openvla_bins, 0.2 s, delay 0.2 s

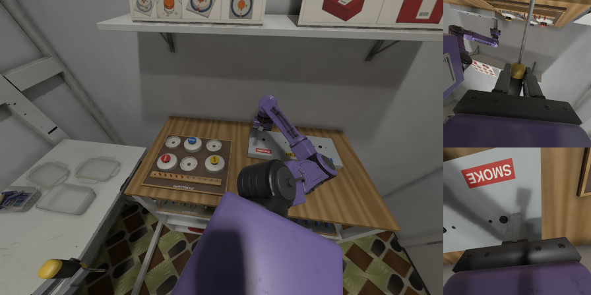R 209 -59 826, 0 65 76, -98 -14 12, 0. L -345 289 349, 46 -63 62, -89 -34 30, 29. Base. Head -62 49. Camera 647, 0 -66 -76

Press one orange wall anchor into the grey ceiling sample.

128 132 133 128 128 128 0 128 128 128 128 128 128 0 128 128 128 128 128
